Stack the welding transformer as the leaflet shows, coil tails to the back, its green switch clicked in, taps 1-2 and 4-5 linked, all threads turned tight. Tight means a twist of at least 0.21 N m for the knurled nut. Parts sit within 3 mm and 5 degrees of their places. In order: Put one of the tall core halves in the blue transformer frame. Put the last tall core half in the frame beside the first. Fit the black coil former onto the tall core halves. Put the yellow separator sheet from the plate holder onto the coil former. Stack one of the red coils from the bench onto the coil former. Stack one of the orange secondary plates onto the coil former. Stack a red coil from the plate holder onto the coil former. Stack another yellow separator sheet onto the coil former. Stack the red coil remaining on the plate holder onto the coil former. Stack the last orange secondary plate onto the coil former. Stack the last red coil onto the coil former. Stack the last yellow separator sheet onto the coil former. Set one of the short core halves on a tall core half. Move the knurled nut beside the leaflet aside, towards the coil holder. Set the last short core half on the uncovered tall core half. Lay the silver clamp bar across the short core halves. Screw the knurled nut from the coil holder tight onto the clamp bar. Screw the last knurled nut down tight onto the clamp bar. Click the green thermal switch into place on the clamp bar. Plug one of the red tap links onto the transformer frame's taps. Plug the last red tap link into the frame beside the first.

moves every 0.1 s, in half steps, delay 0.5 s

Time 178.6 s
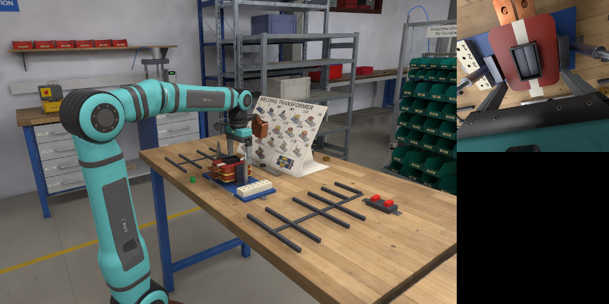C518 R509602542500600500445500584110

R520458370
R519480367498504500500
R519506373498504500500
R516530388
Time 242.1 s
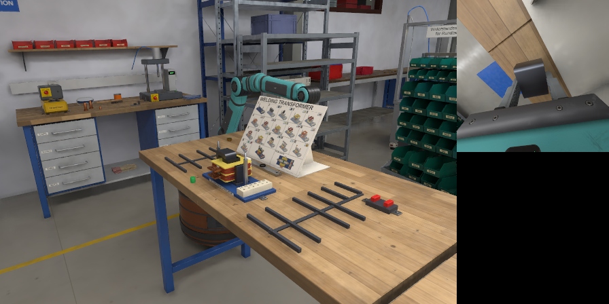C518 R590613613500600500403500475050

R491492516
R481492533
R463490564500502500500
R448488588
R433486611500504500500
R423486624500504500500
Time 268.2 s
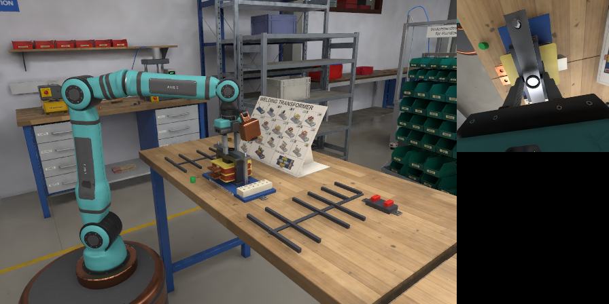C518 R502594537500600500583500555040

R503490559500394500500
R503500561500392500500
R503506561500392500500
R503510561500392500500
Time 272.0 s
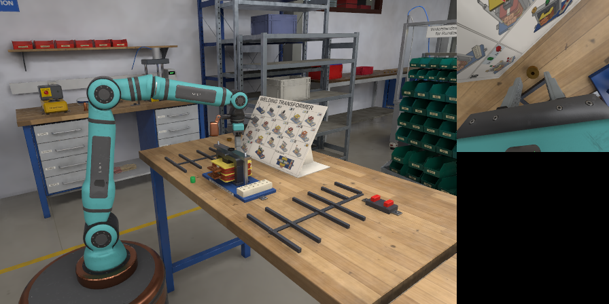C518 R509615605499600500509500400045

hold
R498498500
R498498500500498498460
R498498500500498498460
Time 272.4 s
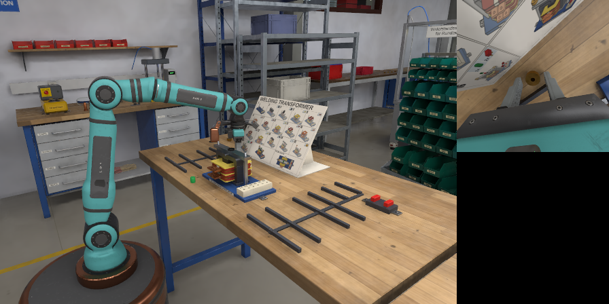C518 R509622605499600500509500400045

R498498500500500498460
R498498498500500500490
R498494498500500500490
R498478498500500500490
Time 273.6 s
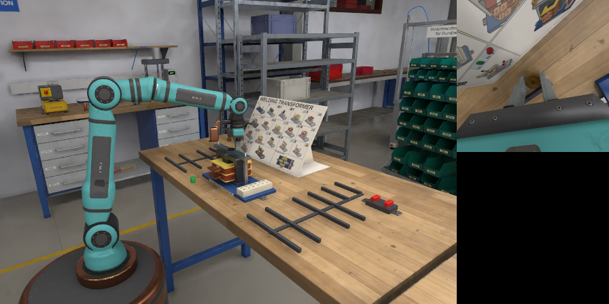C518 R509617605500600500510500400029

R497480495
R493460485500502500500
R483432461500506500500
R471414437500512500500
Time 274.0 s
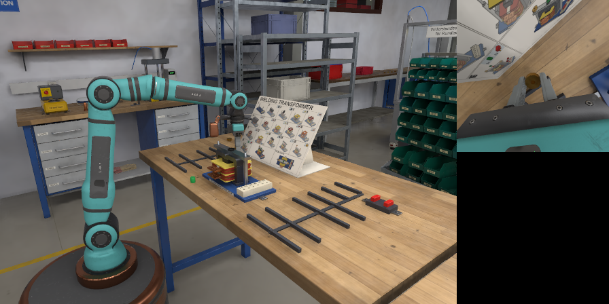C518 R509614605500600500510500400029

R460408413500516500500
R454410398500518500500
R452418388500520500500
R451422384500520500500
R449426380498520500500
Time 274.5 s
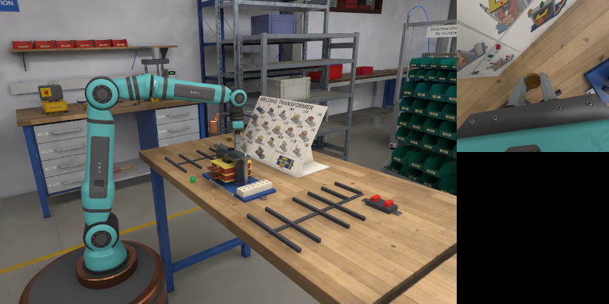C518 R508608601500600500508500400029

R446432379498520500500
R449452380498520500500
R453474390498520500500
R466504422498514500500
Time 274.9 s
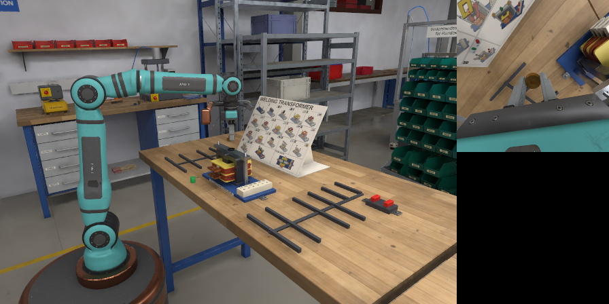C518 R501593584500600501497501400029

R480522455
R490522484
R495512495
hold
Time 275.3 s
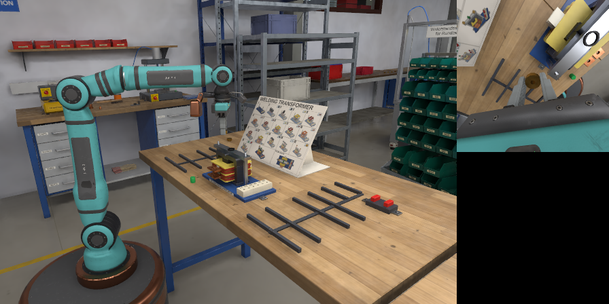C518 R492583564500600501485501401029

hold
hold
R498504500
R498508500500502498500
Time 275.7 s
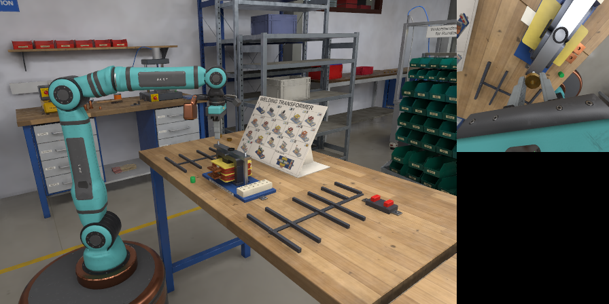C518 R489586556500600500481500402029

R498514500
R496514501
R496514501
R496514501
hold
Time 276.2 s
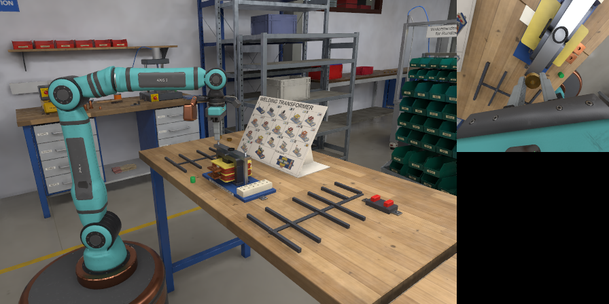C518 R489586556500600500481500402029

hold
R498498500502500500490
R498496500502500500490
R498496500500500500490
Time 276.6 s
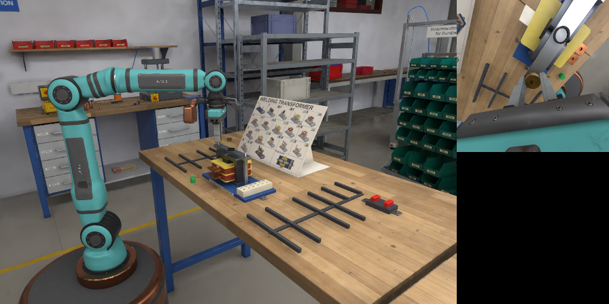C518 R489588556501600500480500402029

hold
hold
hold
R498498500
R498500500502502500500
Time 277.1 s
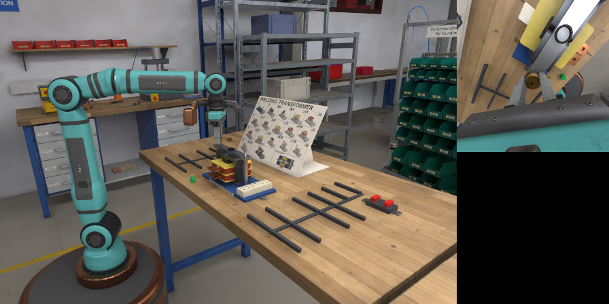C518 R489590556500600500480500402027

R498500500502518500500
R498500500500540500500
R498500500500576500500
R498500500502608500500
R498500500502630500500
R498500500502640500500
R498500500502642500500
R498500500502642498500
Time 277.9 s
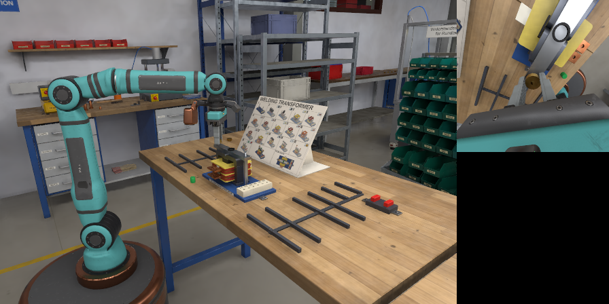C518 R489590556500600500467500406027

R498500502500642498500
R498500502500642498500
R500498502502642498500
R500498502502642498500
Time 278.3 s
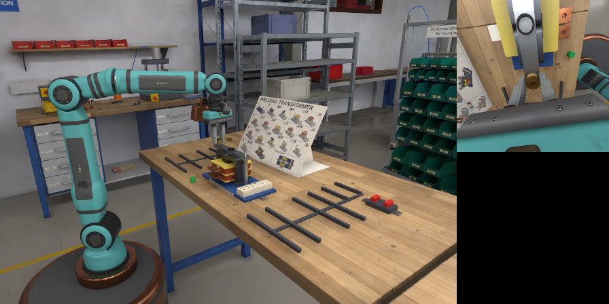C518 R489590556500600500412500453027

R500498502502642498500
R500498502500642498500
R500498500500642498500
R500498500500642498500
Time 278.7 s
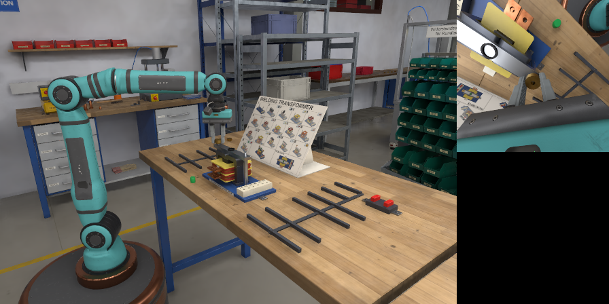C518 R489590556500600500406500534027

R502498500500642498500
R502498500500642498500
R502498500500642498500
R502498500500642498500
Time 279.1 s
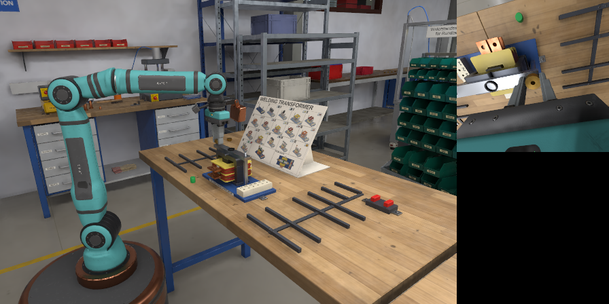C518 R489590556499600500462500592027

R502498500500642498500
R502498498500642500500
R500498498500642500500
R500498498500642500500
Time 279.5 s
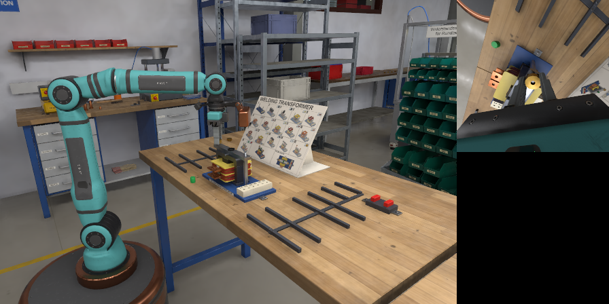C518 R489590556500600500543500590027

R500498498500642500500
R500498498500642500500
R500498498500642500500
R500498498500638500500
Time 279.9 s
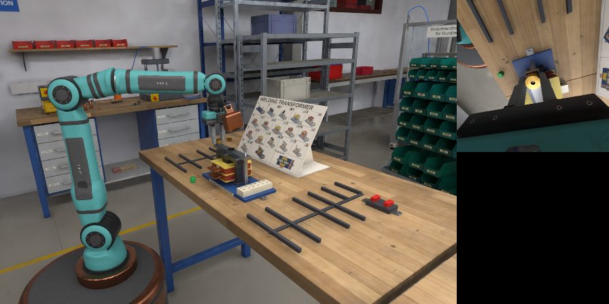C518 R489590556500600501596500529027

R498498498500614500500
R498498498500584500500
R498498498500548500500
hold
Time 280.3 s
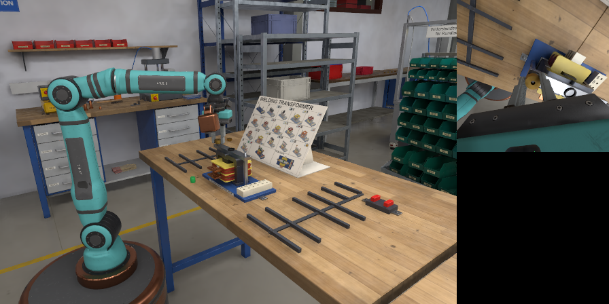C518 R489590556500600500586500449027

hold
hold
hold
R498498498500500500510
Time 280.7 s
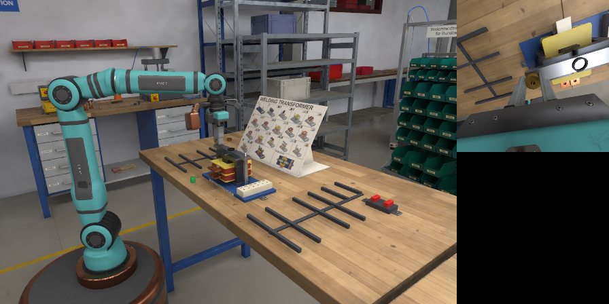C518 R489590556501600500539500408027

R498498498500500500509
hold
hold
R496496501500486500500
R496496501500460500500
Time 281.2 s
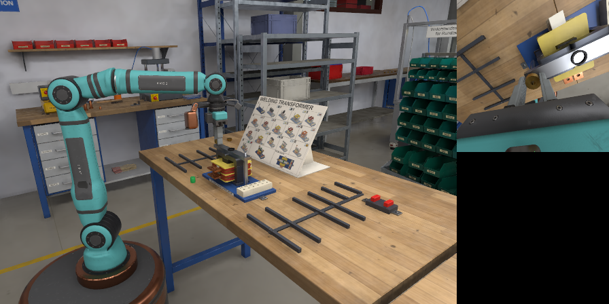C518 R489590556500600500534500406027

R498498500500426500500
R498498500500394500500
R498498500500372500500
R496496499500362500500
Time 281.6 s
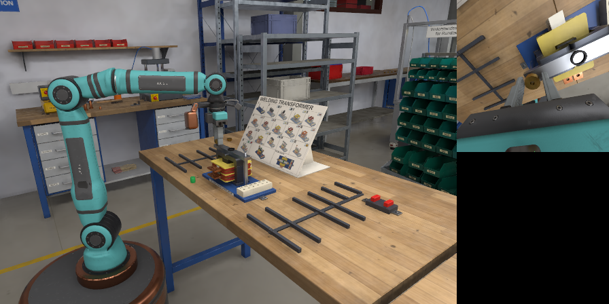C518 R489591556500600500535500406036

R496496499500360498500
R498498498500360498500
R498498500500360498500
R498498500500358498500
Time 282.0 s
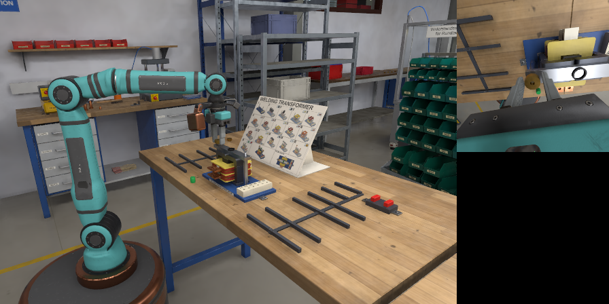C518 R489591556500600500578500438036

R496498501500358498500
R496496499500358500500
R496496499500360500500
R498498500500360500500
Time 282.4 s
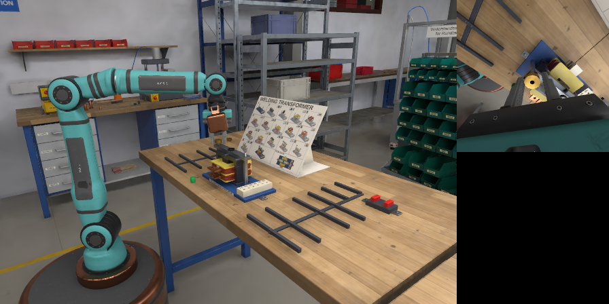C518 R489591556500600500599500516036

R498498500500360498500
R498498500500360498500
R498496498500360500500
R496496499500360500500
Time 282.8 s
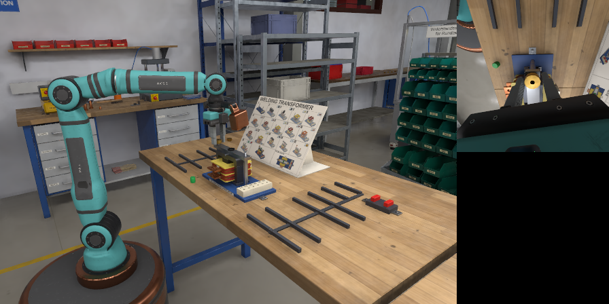C518 R489590556500600500554500584036

R498498498500358500500
R496498501502358500500
R498498500500358500500
R498498500500360500500
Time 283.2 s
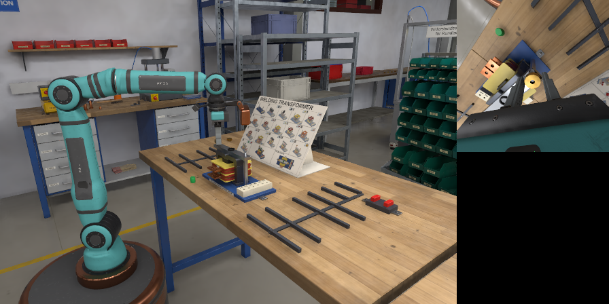C518 R489591556500600500475501597036

R498498498500360500500
R496498499500360500500
R496496499500360500500
R498496500500360500500
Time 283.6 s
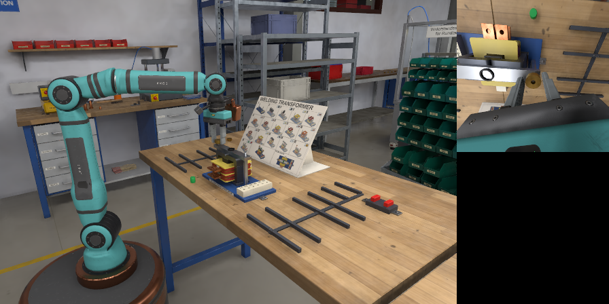C518 R489591556500600500411500546036

R498496500498370500500
R498498500498388500500
R496498501498418500500
R496498501500454500500
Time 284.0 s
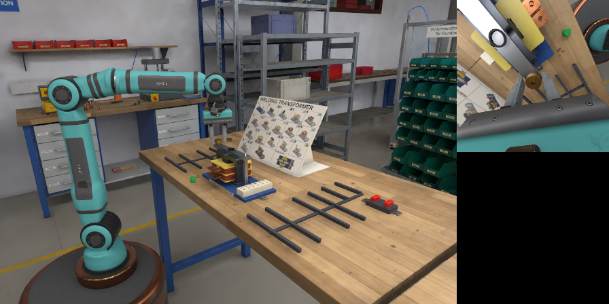C518 R489591556501600500406501465036

hold
R498498498
R498498498500500500464
hold
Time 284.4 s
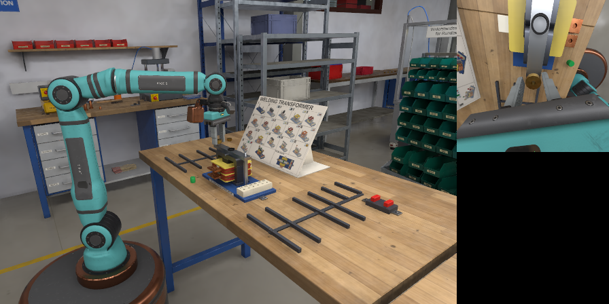C518 R489590556501600500450500413036

hold
hold
R498496500500516500500
R498496500500542500500
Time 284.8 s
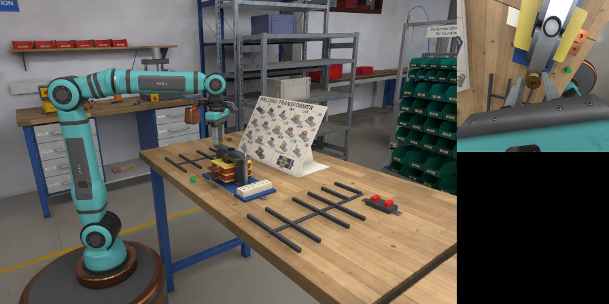C518 R489591556500600500457500410028

R498496500500576500500
R498496500500606500500
R498496500500628500500
R498496500500638500500
R498496500500642500500
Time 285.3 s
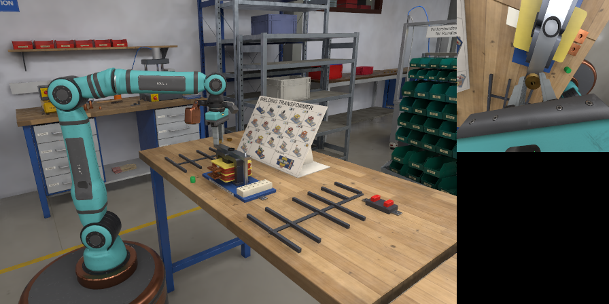C518 R489591556500600500453500412027

R498496500500642500500
R498496502502642500500
R500496502502642500500
R500496502502642500500
